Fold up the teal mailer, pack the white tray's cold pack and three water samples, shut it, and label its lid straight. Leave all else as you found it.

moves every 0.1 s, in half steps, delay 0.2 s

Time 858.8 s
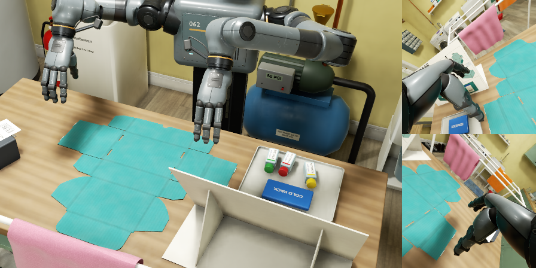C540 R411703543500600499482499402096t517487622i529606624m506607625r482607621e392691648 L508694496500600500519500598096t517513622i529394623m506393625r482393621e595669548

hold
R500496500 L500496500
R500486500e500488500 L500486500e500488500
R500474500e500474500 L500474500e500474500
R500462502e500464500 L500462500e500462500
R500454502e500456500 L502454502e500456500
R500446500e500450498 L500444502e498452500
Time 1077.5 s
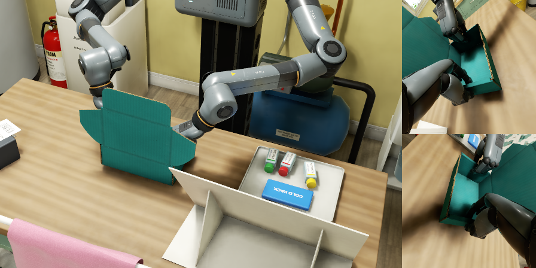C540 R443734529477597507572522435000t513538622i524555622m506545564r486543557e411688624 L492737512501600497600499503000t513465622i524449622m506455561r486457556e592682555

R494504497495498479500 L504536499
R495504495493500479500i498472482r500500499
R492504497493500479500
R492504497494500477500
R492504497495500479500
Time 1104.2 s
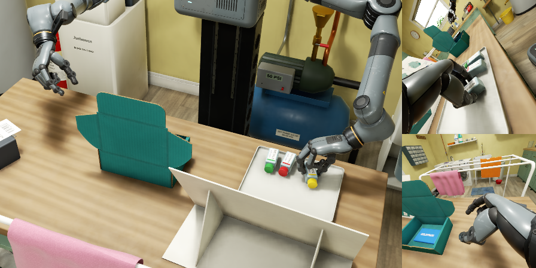C540 R410703543563571468455500411031t517514623i526579625m506544575r487540567e406691668 L584742507478596486597521492028t517473623i526429624m506429624r487460565e633658583

Lt501488497r500500497
Lr500500497
Lr500500497
hold
Lr500499497
hold
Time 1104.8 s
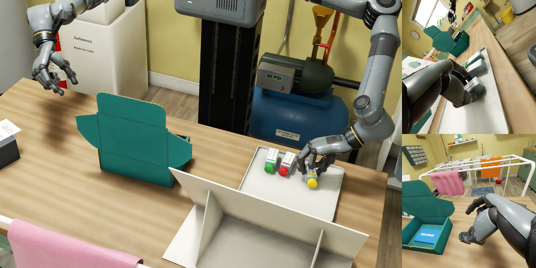C540 R410703543563571468455500411031t517514623i526579625m506544575r487540567e405691668 L584742507478596486597521492026t517472623i526430624m506430624r487460559e633658583

hold
L500470498r500499499
L500440498e506452503
L500416500500502500500
L496408501500504500500
L476410500500504500500
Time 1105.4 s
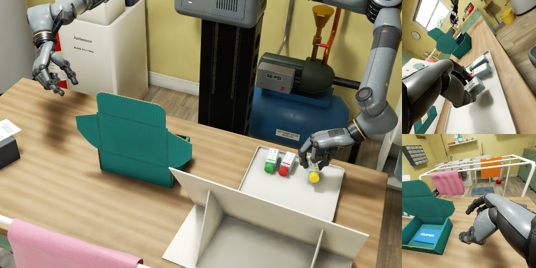C540 R410703543563571468455500411031t517514623i526579625m506544575r487540567e405691668 L584734507478597486597521492026t517473623i526430624m506430624r487458557e634653584

L450424498500506500500
L423450498500506500500
L405474499502506500500
L397490500502506502500
L397496500500504502500e486532471
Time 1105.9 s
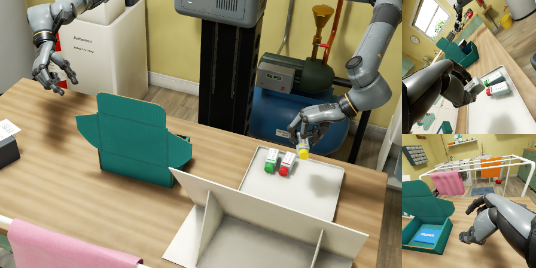C540 R410703543563571468455500411031t517514623i526579625m506544575r487540567e405691668 L571715507478597487597521487026t517473623i526430624m506430624r487458557e633643584

L396498502498504500500
L396498502498504500500
L396498502500504502500
L397496500500506502500
L396498502e461530455
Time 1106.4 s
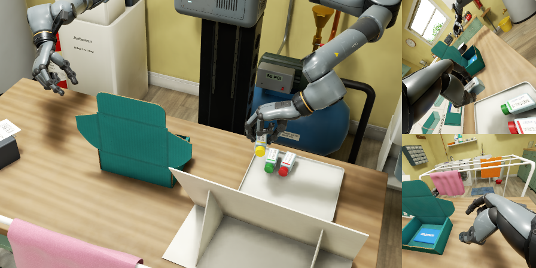C540 R410703543563571468455500411031t517514623i526579625m506544575r487540567e406691668 L543714507477597489596521483026t517473623i526430624m506430624r487458557e629653576

L398498502498504500500
L400498506498504500500
L399500510500504502500
L398502516500506502500
L400504520e443516463
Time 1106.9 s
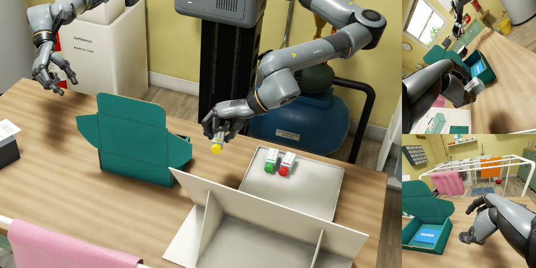C540 R410703543563571468455500411031t517514623i526579625m506544575r487540567e405691668 L515714508477597490595521478026t517473623i526430624m506430624r487458557e617662563

L399504522498504500500
L401504525498504500500
L401506525500504502500
L403506525500506502500
L403504525
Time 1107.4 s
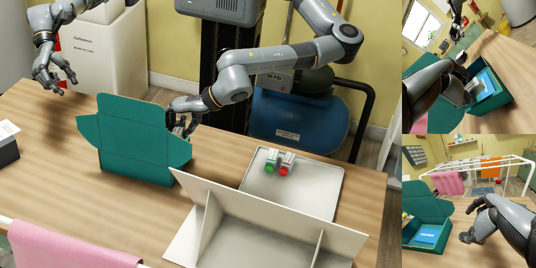C540 R410703543563571468455500411031t517514623i526579625m506544575r487540567e406691668 L488715514476597491594521474026t517473623i526430624m506430624r487458557e600668553

L401504525498504500500e422506480
L401504525498504502500e418504483
L409504524498504502500e423508490
L445504516e450504494
L483502505500502500500
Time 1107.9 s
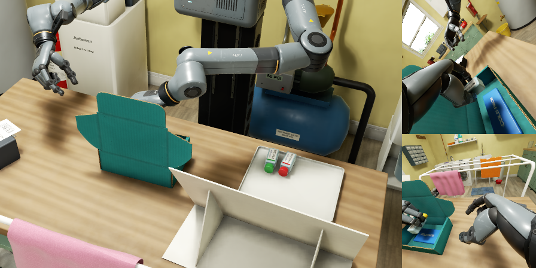C540 R410703543563571468455500411031t517514623i526579625m506544575r487540567e406691668 L461716521475597492593521470026t517473623i526430624m506430624r487458557e579671547

hold
hold
L502500498
hold
L500514500
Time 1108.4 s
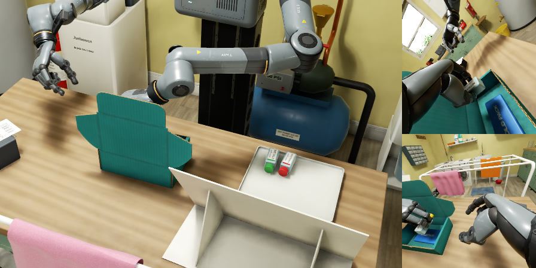C540 R410702543563571468455500411031t517514623i526579625m506544575r487540567e406691668 L456717522475597492593521469026t517473623i526430624m506430624r487458557e573672547

L502540500
L504560501
L502566500
L500562500
L500554500
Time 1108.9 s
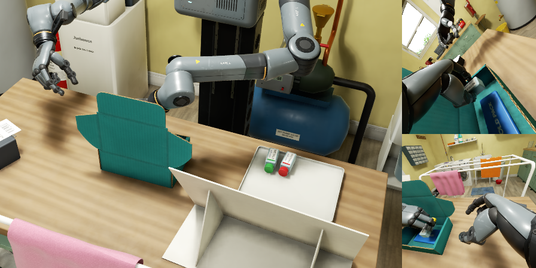C540 R410703543563571468455500411031t517514623i526579625m506544575r487540567e405691668 L456726522475597492593521469026t517473623i526430624m506430624r487458557e572675548

L502544502
L502534500
L500522500t500494498i500503499m500503499
Lt500499500i500501500m500501500
Lt500501500i500499500m500499500
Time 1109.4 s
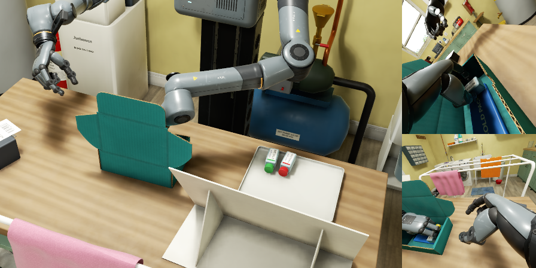C540 R410703543563571468455500411031t517514623i526579625m506544575r487540567e405691668 L456739522475597492593521469026t517473623i526430624m506430624r487458557e570682551

Lt500501500i500498500m500498500
Lt500502500i500497500m500498500
Lm500498500
Li500499500
Lt500503500m500499500r500501503
Lt500504500r500501505
Lr500501505
Lr500501506
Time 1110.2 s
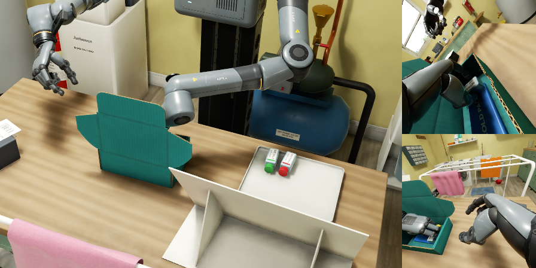C540 R410703543563571468455500411031t517514623i526579625m506544575r487540567e406691668 L456739522475597492593521469034t517477623i526427624m506427624r487459558e570682551

Lt500501501r500501505
hold
L500486500r500500502
L500460500e511478492
L502434500t500503500i500497501m500497501e514466486
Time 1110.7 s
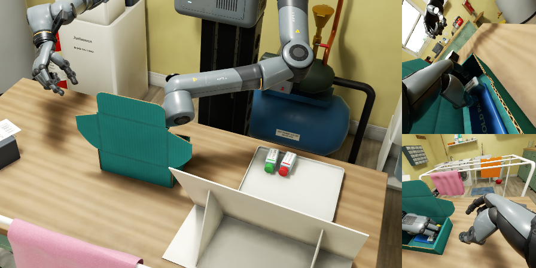C540 R410703543563571468455500411031t517514623i526579625m506544575r487540567e406691668 L456739522475597492593521469037t516480624i526427624m506427624r487460566e570682551

L508418499498498498500
L528424492499498496500t500504500i500496500m500496500
L559450485499500494500
L582474479499500494500
L593490476499500494500
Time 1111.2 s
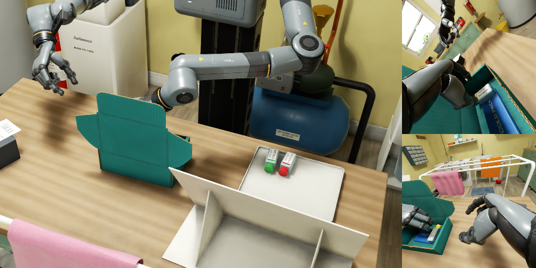C540 R410703544563571468455500411031t517514623i526579625m506544575r487540567e406691668 L461721521477597491593519469044t516483624i526423625m506423625r487460567e575674548

L595496477
L593498478501500496500e567480515
L593498478501500494500
L593496476499500494500
L593498476499500494500
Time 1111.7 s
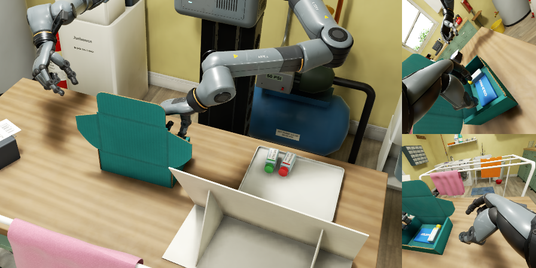C540 R410703543563571468455500411031t517514623i526579625m506544575r487540567e406691668 L486719515482598489594514469045t516484624i526422625m506422624r487460567e593669550

L593498476
L594500483499500496500
L594502493499500494500e554470531
L593508503501500494500
L591512512501500494500
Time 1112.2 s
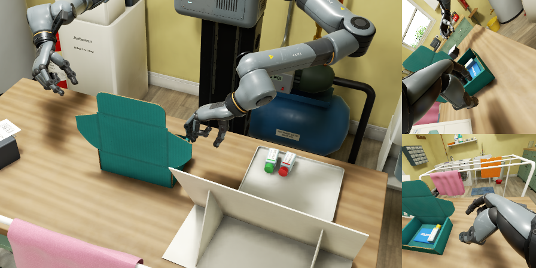C540 R410703543563571468455500411031t517514623i526579625m506544575r487540567e405691668 L511718509486598487595510469045t516484624i526422625m506422624r487460567e609664557

L592516521499500494500
L591518525499500494500
L591520527499500494500
L589518524
L589518524499500496500
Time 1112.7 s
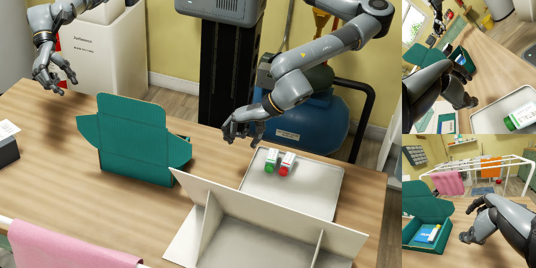C540 R410703543563571468455500411031t517514623i526579625m506544575r487540567e406691668 L536722514491599486595504469045t516484624i526422625m506422624r487460567e623656568

L589518524499500494500
L570512519
L533506509
hold
hold
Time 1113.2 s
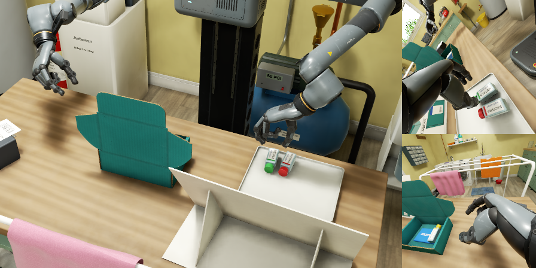C540 R410702544563571468455500411031t517514623i526579625m506544575r487540567e406691668 L558726519494599485595501470045t516484624i526422625m506422624r487460567e631645580

L500500500
L502516511500498498500t501497500
L506544527t501493499i500503500m500502500r500500499
L505556529500498500500t500498500i500502500r500500501
L503548517t500496500r500500499e499512496
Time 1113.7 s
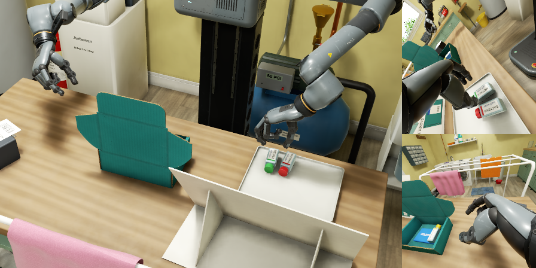C540 R410703543563571468455500411031t517514623i526579625m506544575r487540567e406691668 L558729521495599485595500470044t517483624i526422625m506422624r487460567e632644581

L499538506t500502500i500501500m500501500r500500501
L498536502
L500528500
L502514500
hold
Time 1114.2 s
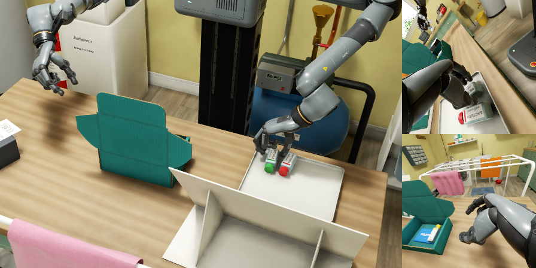C540 R410703543563571468455500411031t517514623i526579625m506544575r487540567e406691668 L559741524495599485596500471040t517481623i526425625m506424624r487460567e632649580

hold
hold
Lt500495500i500502500m500502500r500500499
Lt500498500
Lt500497500m500501500
Lt500492498i500504499m500504499r500500498
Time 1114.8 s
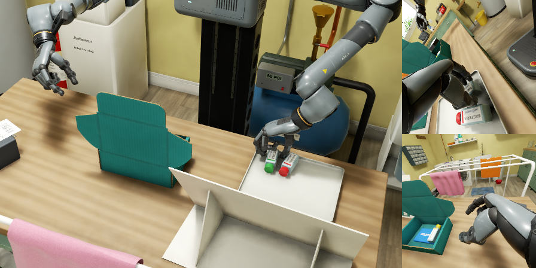C540 R410703543563571468455500411031t517514623i526579625m506544575r487540567e406691668 L559742524495599485596500471038t517479623i526426625m506425624r487460567e632650580

Lt500499500i500501500m500501500r500500501
Lt500496500i500503500m500502500r500500499
Lt501492499i500505500m500504500r500500497
Lt501486497i499507499m500507499r500500497
Li499507499r500500497
Lt501487497i499509498m500507498r500500497
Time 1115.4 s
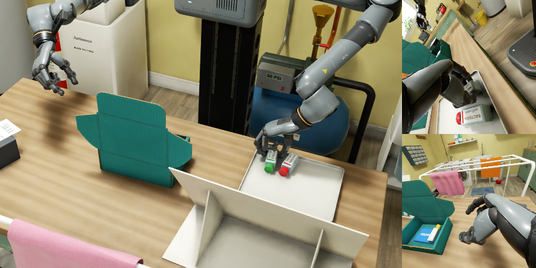C540 R410703543563571468455500411031t517514623i526579625m506544575r487540567e406691668 L559742524495599485596500471028t517474623i526430624m506429624r487460565e632650580

hold
Lr500500497
Lr500500497
hold
hold
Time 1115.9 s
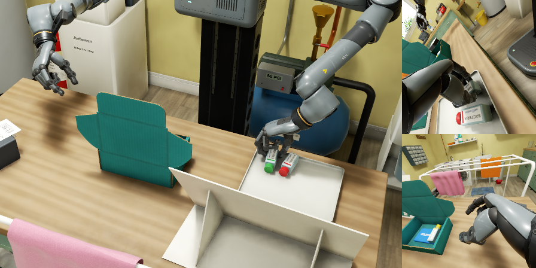C540 R410703543563571468455500411031t517514623i526579625m506544575r487540567e406691668 L559742524495599485596500471026t517473623i526431624m506431624r487460560e632650580

Lr500499499
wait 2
L500470500r500499499
L500440500
L498420500
L494412499
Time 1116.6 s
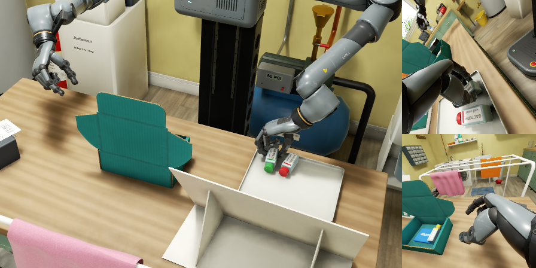C540 R410703543563571468455500411031t517514623i526579625m506544575r487540567e406691668 L559740524495599485596500471026t517473623i526431624m506431624r487459557e632648580

L479412491
L458422483
L433448473502502500500
L414474466
L405490463e463566437
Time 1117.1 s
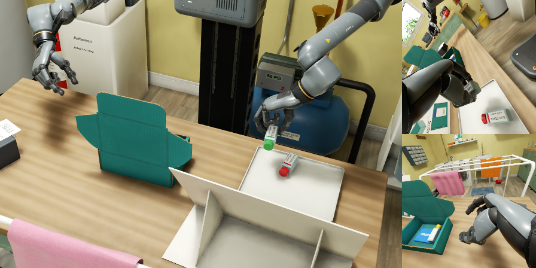C540 R410702544563571468455500411031t517514623i526579625m506544575r487540567e406691668 L554718522495599485596500471026t517473623i526431624m506431624r487458557e632639582

L404496465e453554436
L404496468e449550441
L403496470498502502500e442548444
L403500476e437538448
L401502486
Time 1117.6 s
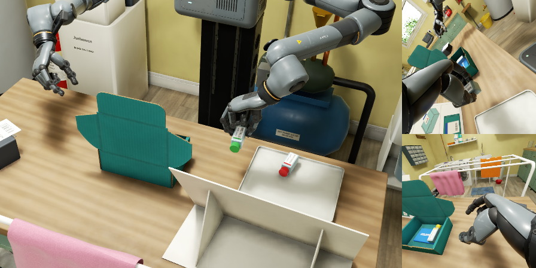C540 R410703543563571468455500411031t517514623i526579625m506544575r487540567e405691668 L529714513495599486595500470026t517473623i526431624m506431624r487458557e621655566

L399502500
L401504513
L403506521
L403508527
L404508529
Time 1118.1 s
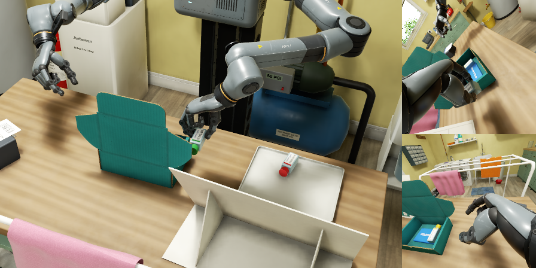C540 R410703543563571468455500411031t517514623i526579625m506544575r487540567e406691668 L502714511495599486595500469026t517473623i526431624m506431624r487458557e603664553

L404508529498502500500e430510479
L404506529e426504480
L408506528
L445504518
L483500505
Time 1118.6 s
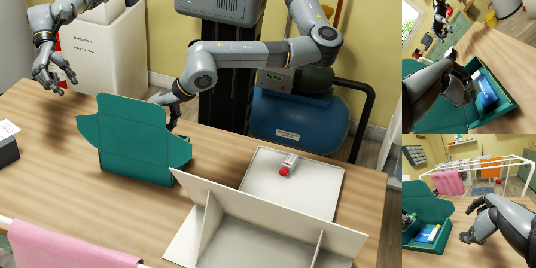C540 R410703543563571468455500411031t517514623i526579625m506544575r487540567e405691668 L476716519496599486595500468026t517473623i526431624m506431624r487458557e583667547

L502500500
hold
L502500500500500502500
hold
L500514500
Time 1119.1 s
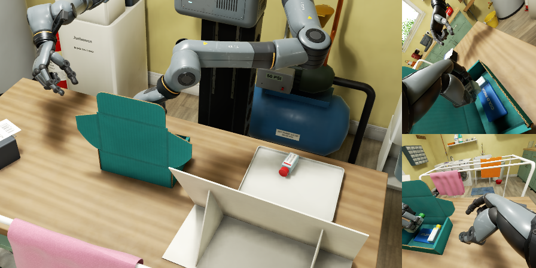C540 R410702543563571468455500411031t517514623i526579625m506544575r487540567e405691668 L469717521495599485595500468026t517473623i526431624m506431624r487458557e577668546

L504540501
L504560501
L502566500
L500562500
L502556502
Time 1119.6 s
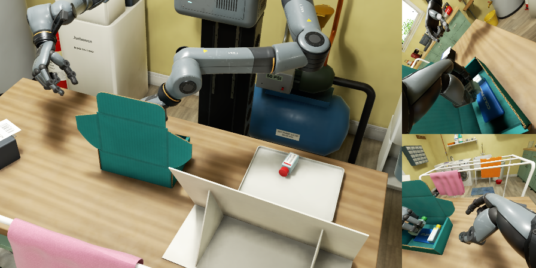C540 R410703543563571468455500411031t517514623i526579625m506544575r487540567e405691668 L469724521495599486595500468026t517473623i526431624m506431624r487458557e578672547

L502544502
L500532500
L500520500t501493498i500504499m500503499
Lt500499500i500499500m500499500
Lt500501500
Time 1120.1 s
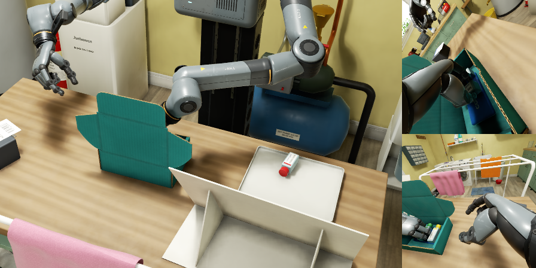C540 R410703543563571468455500411031t517514623i526579625m506544575r487540567e405691668 L469737521494599485595501468025t517473623i526431624m506431624r487458557e576678549

Lt500501500i500498500m500498500
Lt500502500i500498500m500498500
Lt500502500i500497500m500497500
Lt500502500m500497500
L500500500i500499500
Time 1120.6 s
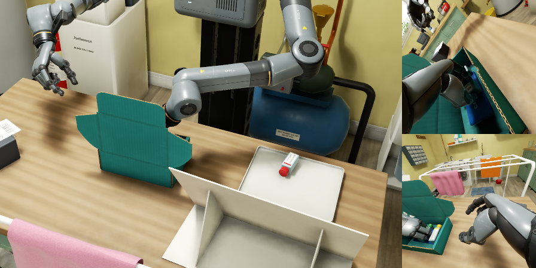C540 R410703543563571468455500411031t517514623i526579625m506544575r487540567e405691668 L469739521494599485595501468030t517475623i526429624m506429624r487458557e576678550

hold
hold
Lt500502500r500501502
hold
L500486500
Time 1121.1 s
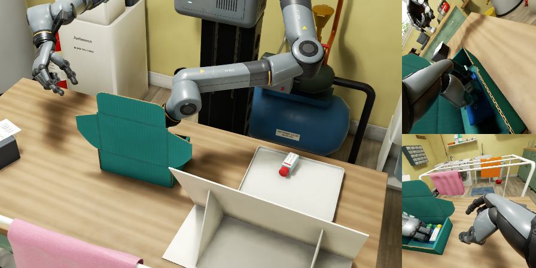C540 R410703543563571468455500411031t517514623i526579625m506544575r487540567e405691668 L469739521495599485595501468034t517477623i526427624m506426624r487458557e576678549

L500460500
L504434499500502498500t500504500i500497500m500497500r500500503e508464487
L511414498499502496500m500498500r500501505
L532420491497502493500t500505500i500496500m500496500r500501506
L564450482497504493500r500500505
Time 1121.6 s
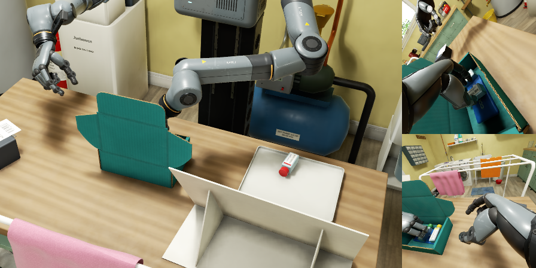C540 R410703543563571468455500411031t517514623i526579625m506544575r487540567e405691668 L470729521495599485595500468039t517480623i526426625m506425624r487459560e577675548

L587476473499504494500i500498500r500500503
L598490471499502494500
L598496471499502494500r500500501
L598498471499504492500
L597498473499504492500e556474519
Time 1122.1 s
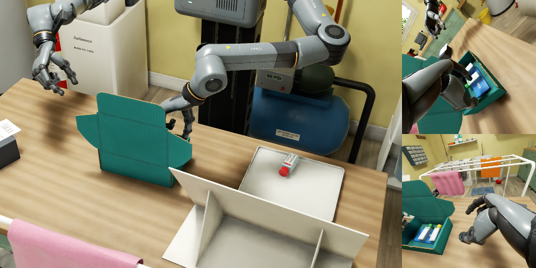C540 R410703543563571468455500411031t517514623i526579625m506544575r487540567e406691668 L490719515500598482594494466046t517484623i526422625m506422624r487460566e590667549

L597498475499502494500
L600502483499502494500
L600506494499504494500
L601512504497504493500
L600516510497502493500
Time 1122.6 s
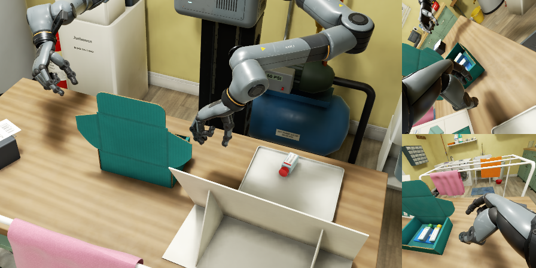C540 R410703543563571468455500411031t517514623i526579625m506544575r487540567e405691668 L517719509505598481592488463046t516484623i526422625m506422624r487460567e606661555

L599516512499502494500
L599516512499502492500e546460542
L597516511499504492500
L597516511499504494500
L599516514499502494500
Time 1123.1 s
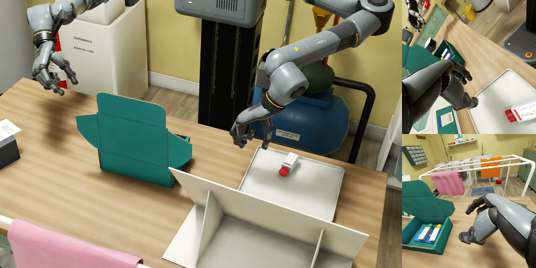C540 R410703543563571468455500411031t517514623i526579625m506544575r487540567e405691668 L544723511511597478590481461046t516484623i526422625m506422624r487460567e622653567

L599516514497502493500
L577512510
L536506504
L508502499500500498500
L498500500
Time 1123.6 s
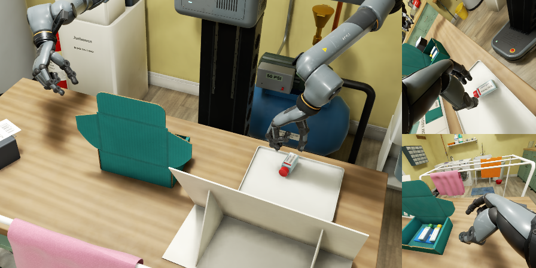C540 R410702544563571468455500411031t517514623i526579625m506544575r487540567e405691668 L568727514514596476588477459046t517484623i526422625m506422624r487460567e630643578

hold
L505512505500506500500
L518538513500514500500
L522552516500514500500
L517550511500510500500
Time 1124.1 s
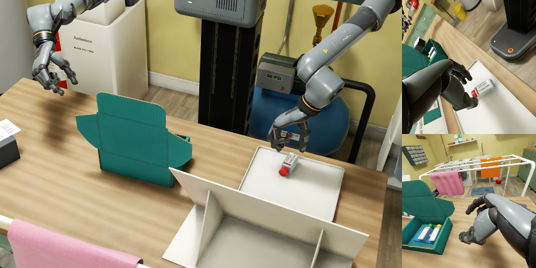C540 R410703544563571468455500411031t517514623i526579625m506544575r487540567e405691668 L569729515514596475587476456046t517484623i526422625m506422624r487460567e630643578

L507544505
L502540502
L500530500
hold
L500502500
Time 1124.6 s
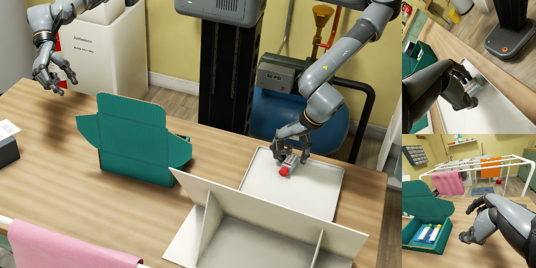C540 R410703543563571468455500411031t517514623i526579625m506544575r487540567e405691668 L571741517512596475584476451046t517484623i526422625m506422624r487460567e630648578

hold
Lt500499500
Lt501495500i500502500m500502500r500500499
Lt500498500r500500501
Lt500497500m500501500r500501500
Lt500492499i500504500m500504500r500500498
Lt500499500i500501500m500500501r500500499
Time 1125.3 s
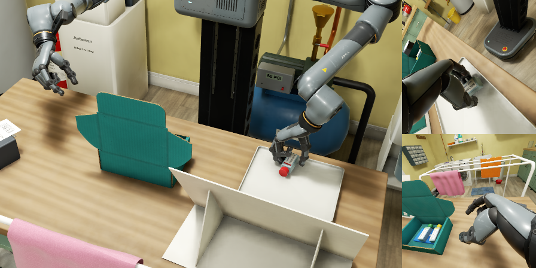C540 R410703543563571468455500411031t517514623i526579625m506544575r487540567e405691668 L571742517512596474584476451042t517481623i526424625m506423624r487460567e630649577

Lt500495500i500503500m500503500r500499499
Lt500503501i500499500m500499500r500500502
Lt500497500i500502500m500502500r500500501
Lt501492498i500505499m500505499r500500498
Lt501485497i499508499m500508498
Lt500501500i500503500m500503500r500500501
